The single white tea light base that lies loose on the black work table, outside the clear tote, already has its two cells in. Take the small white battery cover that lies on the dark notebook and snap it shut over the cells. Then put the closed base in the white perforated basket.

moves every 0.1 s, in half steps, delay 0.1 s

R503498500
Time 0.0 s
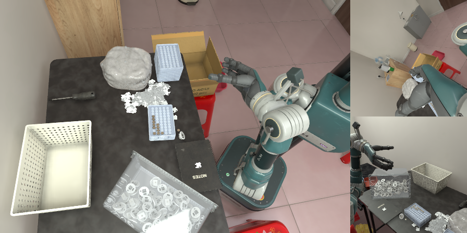C561 R543622355414513549550535579096t515488623i521606624m504606625r487607622l472604602e581689298

R503494500
R503482500e500484500
R504466502e500470500
R504452502e500454500
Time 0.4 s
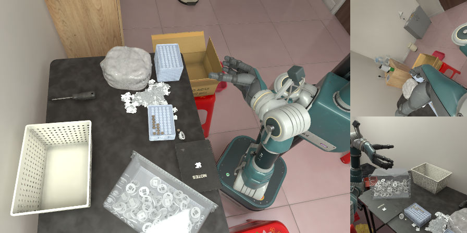C561 R543620355414513549550535579096t515488623i521606624m504606625r487607622l472604602e581688298

R504446502e497448500
R504446499e497450500
R504454499e498456501
R503456500e500458500
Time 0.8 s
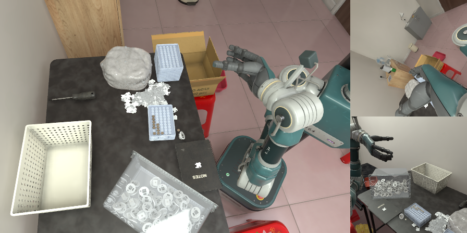C561 R543609355414513549550535579096t515488623i521606624m504606625r487607622l472604602e581677298

R503460500e500462500
R503460500e500464500
R504460502e501464502
R504464502e502466503
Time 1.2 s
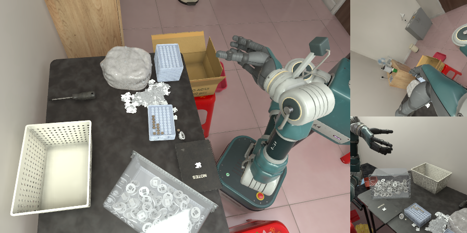C561 R543601355414513549550535579096t515488623i521606624m504606625r487607622l472604602e581669298

R504476502e502480503
hold
hold
hold
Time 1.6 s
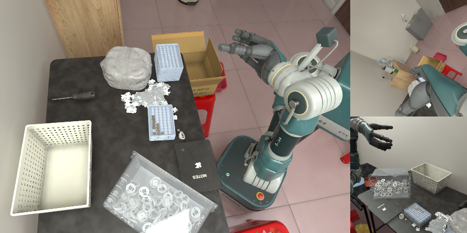C561 R543598355414513549550535579096t515488623i521606624m504606625r487607622l472604602e581664298

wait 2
Rm500499500
Ri498500500m500488501r500494501l500499500
Ri496500500m500457488r500467498l502482507
Ri495500500m502442464r502438474l505451500
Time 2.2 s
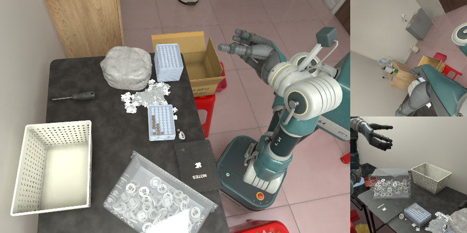C561 R543597355414513549550535579096t515488623i521606624m504604626r487606622l472604602e581664298

Rm502455454r502444453l507437475
Ri498500500m502479464r503468451l505454452
Rm501495484r502492471l503482460
Rm500498493r500499490l500500480
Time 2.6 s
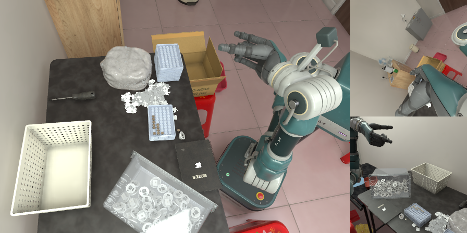C561 R543597355414513549550535579072t515488623i516604624m506545582r490541580l478539582e581664298

Rm500499496l501500496
R498500501503500500500t500505501i499495501m500500497r500501496l501501497
R488504501510500500500t500510501i499489501e481524519
R475508503520500500500t500512501i500489501l500501498e464546536
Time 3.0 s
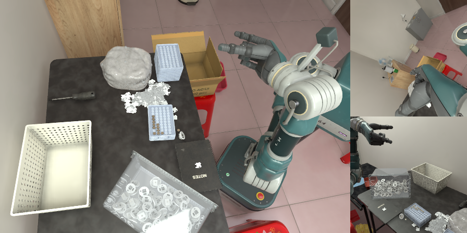C561 R542597355414512549550535579070t515489623i515604624m506543575r490540569l479538562e581664298

R462512505529498499500t500511499i500488496e451566555
R455514506536498499500t500511494i500487488e443574571
R452514505537496500500t500512487i501486483e437578590
R452516502540496501500t500512484i501489487e436578606
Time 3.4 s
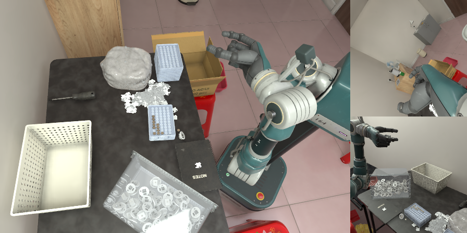C561 R535599356414504550550520584046t515504623i515586621m506544574r490540566l479539560e572676308

R452518502540494501500t501510487i502490493e454570603
R454520498540492501500t501511493i501490498e479568590
R459518498538492502500t501510498i501495500e494562581
R461520494538490502500t500504500i500496500e500558579
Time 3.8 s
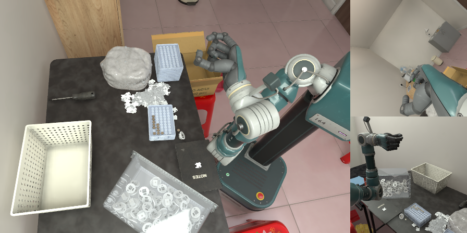C561 R524603356412490546547495588024t516518607i517572608m506544574r490540566l479539560e563690328

R461522494537490500500t500501500e503554582
R463524493537488500500
R466524490537486503500t500502500
R469526488537486503500t500501499i500498499
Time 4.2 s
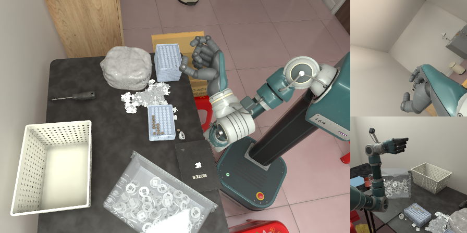C561 R516607354409478535541472587018t517523607i517568608m506544574r490540566l479539560e563701344

R471526487536486501500t501503499i501496499m500500498r500500498l500500498
R474526484536484501500t501500500i500499500m500500499r500500499l501500500
R477528482536482501500t501501501i500501501m500500501r500499500l500500501
R481530481536482501500m500500501r500500501l500500501
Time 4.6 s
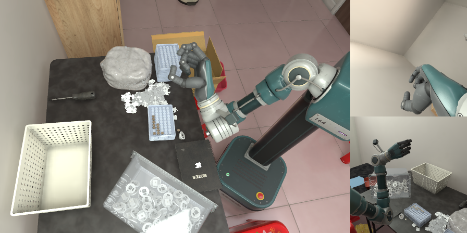C561 R509612351407470519532451581014t517525606i518566607m506544573r490540565l479539559e566709362

R483530480534480500500t500501500
R486530478534480500500
R489532478534480500500
R494534477533478498500
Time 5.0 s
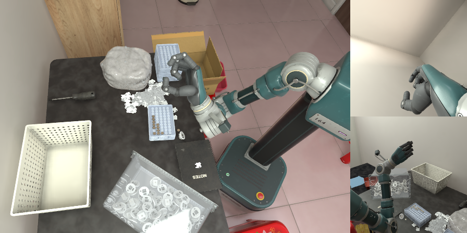C561 R504618345405467498522432570015t518526607i517568608m506544574r490540566l479539560e570711381

R495534476533476498500e516486590
R498534474532476497500e516480587
R501536474530476498500e515476583
R506538474530476498500
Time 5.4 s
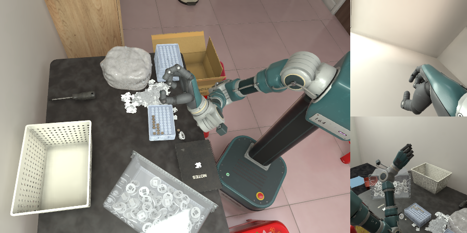C561 R503625340407472476511417555015t518526606i517568608m506544574r490540566l479539560e573709398

R507540473532476497500
R510538473531476495500
R514538472529476496500
R517540473528474494500
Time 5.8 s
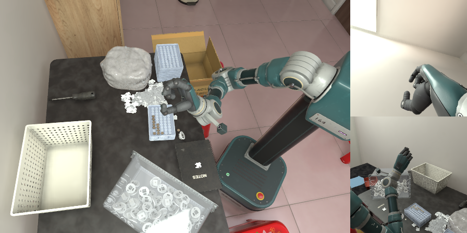C561 R504634333412481456501407537015t518526606i517568608m506544574r490540566l479539560e576704413

R520542473530474493500
R523542474530474493500
R524544472530474493500
R526544474530474493500
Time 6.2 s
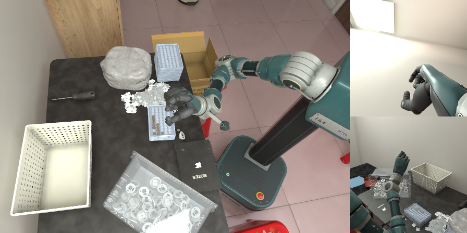C561 R508643327422496438492402516015t518526606i517568608m506544574r490540566l479539560e579697424

R527544476529472492500
R530544476529472492500
R532544477529474492500
R534544478529474492500
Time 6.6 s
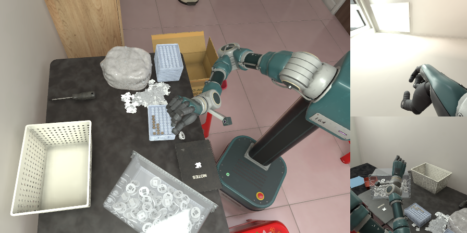C561 R513653321435514425486401494015t518526606i517568608m506544574r490540566l479539560e580689433

R538542480529474489500
R537542483529474489500
R539542482527474490500
R538544485529474492500
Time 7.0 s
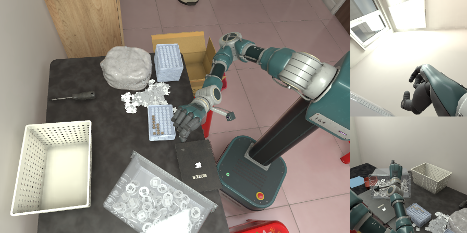C561 R521663317451533420482406472015t518526606i517568608m506544574r490540566l479539560e579680438

R541542485530474490500
R541540488530476490500
R542538489530476490500
R541538492530476490500
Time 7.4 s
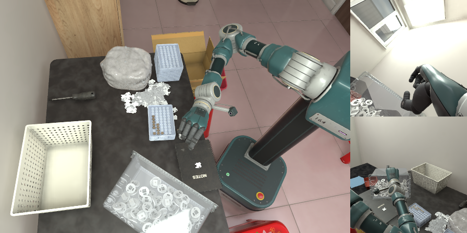C561 R529673315468552421484415450015t518526606i517568608m506544574r490540566l479539560e577672442

R541536492530476490500e481470501
R541534495530476490500e485486496
R538532497531476492500e487502492
R537532500534478493500e487512485
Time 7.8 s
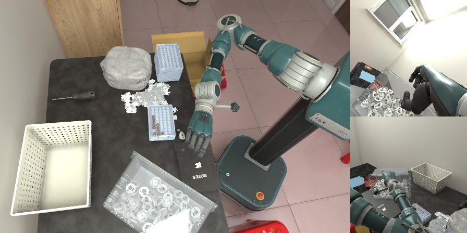C561 R538681314485570430488428431015t518526606i517568608m506544574r490540566l479539560e572664442

R534530500533478494500e485518483
R533528501534480495500e481516481
R530524503534480495500e476514478
R526522506535480497500e472512476
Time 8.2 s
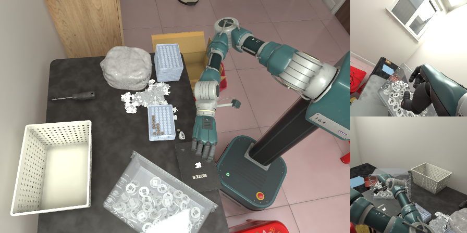C561 R545688315498584446497446416015t518526606i517568608m506544574r490540566l479539560e569666439

R521520509536482499500e465490479
R517520510537484500500e456468477
R511522509538486505500e452458475
R506532508536486506500e454466471
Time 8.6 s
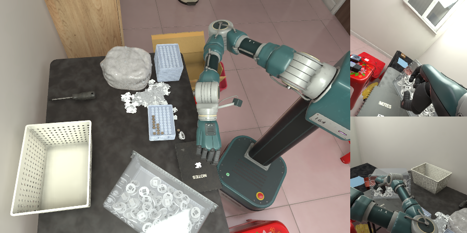C561 R549693318504595469508469405015t518526606i517568608m506544574r490540566l479539560e562664435

R501546509535488507500e457466467
R501564509529492506500
R502580506518496504500
R502582503506498501500
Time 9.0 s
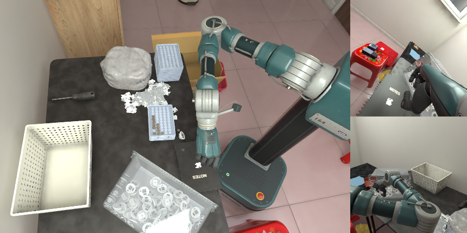C561 R549703321501600493517493402015t518526606i517568608m506544574r490540566l479539560e553656429

R502566503
R501542502
R503518500
hold
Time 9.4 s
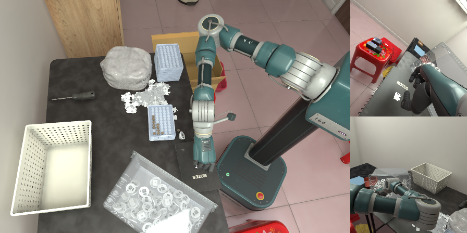C561 R549716322501600496518495402015t518526606i517568608m506544574r490540566l479539560e550654427

hold
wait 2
R504498499
hold
R504498499
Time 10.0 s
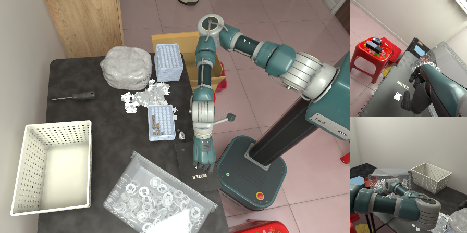C561 R549717322501600495518495402015t518526606i517568608m506544574r490540566l479539560e550654427

hold
hold
R500520503
R496542508e503510500
R494558512501498502500e502512499
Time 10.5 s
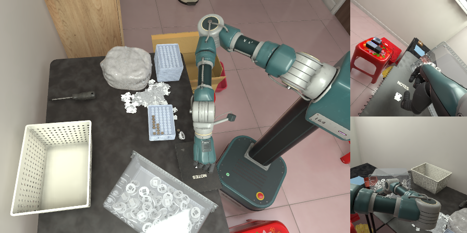C561 R549718322501600495518495402015t518526606i517568608m506544574r490540566l479539560e550654427

R495556511e498504497
R497544507500498500500
R498530504
R501520502
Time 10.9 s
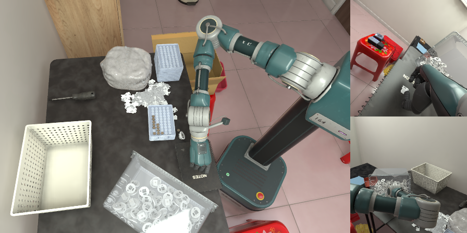C561 R548729324501600496519496402015t518526606i517568608m506544574r490540566l479539560e549654425

R501516502
R503514500
R503514498
R503508498
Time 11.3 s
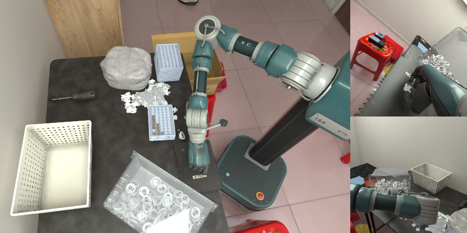C561 R547733324501600496519496402015t518526606i517568608m506544574r490540566l479539560e548653424

hold
hold
R501500502
R497500502
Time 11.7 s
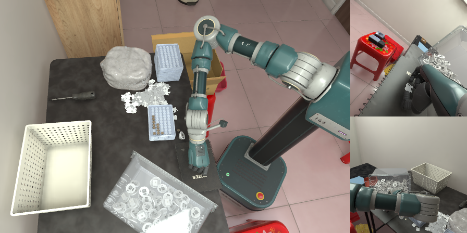C561 R547734324501600496519496402015t518526606i517568608m506544574r490540566l479539560e547652423

R497502502e498496497
R500504500e495492496
Re498498497
R504502499
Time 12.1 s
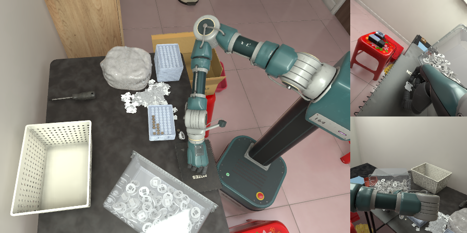C561 R547735324501600496519496402015t518526606i517568608m506544574r490540566l479539560e547651423

hold
hold
hold
R502504499t500502501i500497500
Rt500505501i500495500
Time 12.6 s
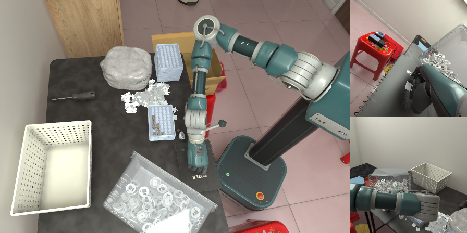C561 R547735324501600496519496402014t517526606i517568608m506544574r490540566l479539560e547652423

R503504500i500495500
Ri501495500
Ri501495500
Ri500497500
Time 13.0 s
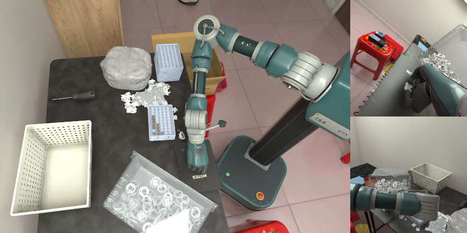C561 R547735324501600496519496402008t517530606i518563608m506543574r490540566l479539560e547651422

Rt500499499i500498498r500500499
Rt500502498i500497497m500500497r500500497l501500497
Ri501497498
Rt501503500i501495499m500500497r500500497
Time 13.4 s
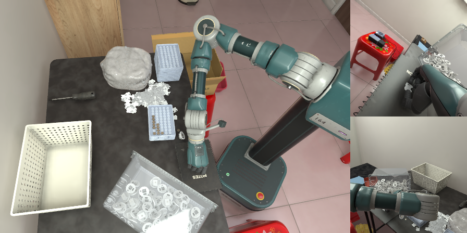C561 R547735324501600496519496402008t517530605i518562607m506544573r490540564l479539558e547651422

Rm500500497r500500497l500500497
R504504499
Rt500503499m500500497r500500497
Rm500500497r500501497l500501498
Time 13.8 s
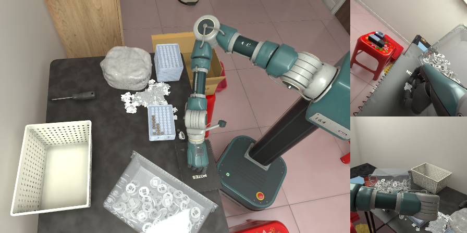C561 R547735324501600496519496402008t517530606i518562608m506544569r490540561l479539555e547651422

hold
R503504500m500500497
R503500500m500501498r499501499l500501499
R503496500
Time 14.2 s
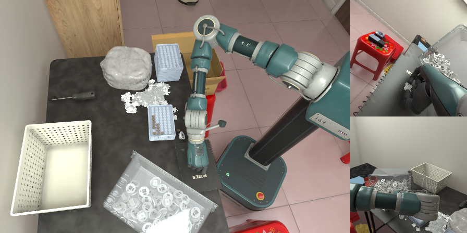C561 R547735324501600496519496402008t517530606i518562608m506544566r490541558l479540553e546651422

R503492500
R504486499
R504482499
R503476500
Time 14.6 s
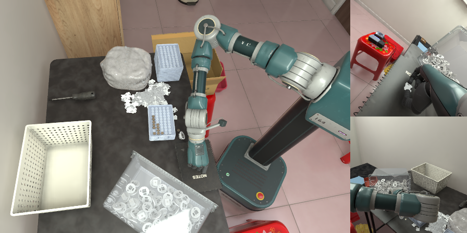C561 R547733324501600496519496402008t517530607i518562609m506545565r490542558l478541553e547652423

R503472500
R503474500
hold
hold
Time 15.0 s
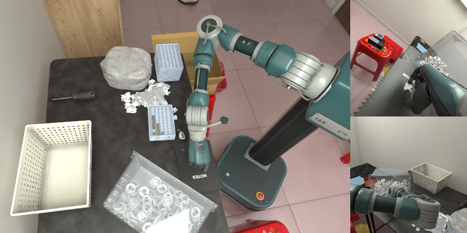C561 R547728324501600496519495402008t517530607i518562609m506545565r490542558l478541553e550654426

hold
hold
R500496507499500508500
R499492518497500517500
R495490531496500525500e562550549
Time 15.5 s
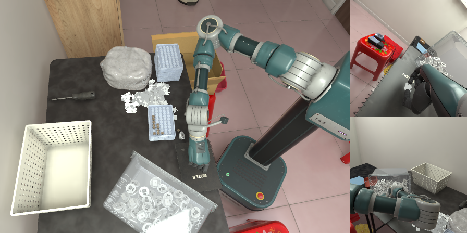C561 R546728325499600495519496402008t517530607i518562609m506545565r490542558l478541553e551655427

R491488539495500531500e580560553
R490486544496502535500e595566552
R488486545495502538500e603562546
R487490547497502540500e608558540
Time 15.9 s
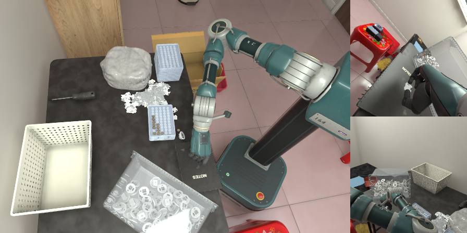C561 R544725332480598492520496402008t517530607i518562609m506545565r490542558l478541553e566667437

R487492547497500540500e610550532
R488496545495500538500e612544525
R487500544495500538500e612538518
R487504544495502538500e611532511
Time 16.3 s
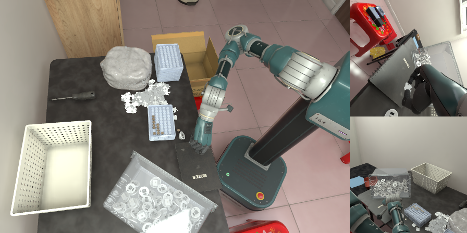C561 R540723342454588489520498402008t517530607i518562609m506545565r490542558l478541553e589678444

R486504545495502538500e608524506
R489504543496502535500e598516503
R488506538496500532500e583510499
R491506529497500527500e560504498
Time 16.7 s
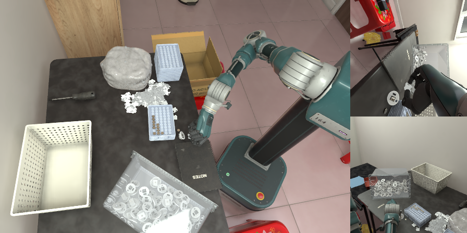C561 R536723351433573486519499402008t517530607i518562609m506545565r490542558l478541553e611683446

R494504519499502518500e538500497
R499502508e517498500
R498500501500500503500e503500500
hold
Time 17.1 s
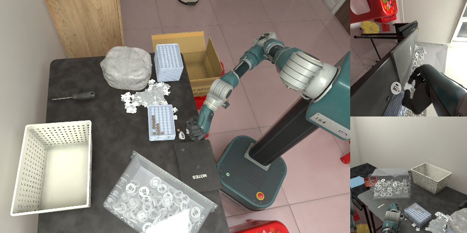C561 R534724356424563486519500402008t517530607i518562609m506545565r490542558l478541553e620683445

hold
hold
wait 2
R499500496
hold
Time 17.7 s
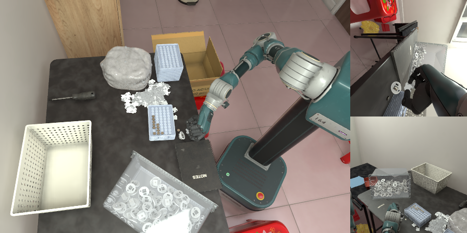C561 R534724356424563485519500402008t517530607i518562609m506545565r490542558l478541553e620684445

hold
hold
R500514500e504506495
R498526501500498500500e507514490
R498534501e501510492
